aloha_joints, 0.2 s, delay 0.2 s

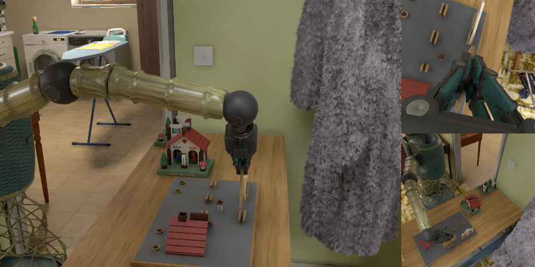R joints 119 24 8 37 13 -86 79, 982 -443 984, 7 53 -85, 99 -14 0, 5. Torso joints 474. Camera 901 -1570 1469, -3 94 -33, 100 2 -2
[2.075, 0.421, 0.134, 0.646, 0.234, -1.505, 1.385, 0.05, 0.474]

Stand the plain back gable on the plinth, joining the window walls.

[2.146, 0.383, 0.130, 0.588, 0.240, -1.608, 1.461, 0.00, 0.474]
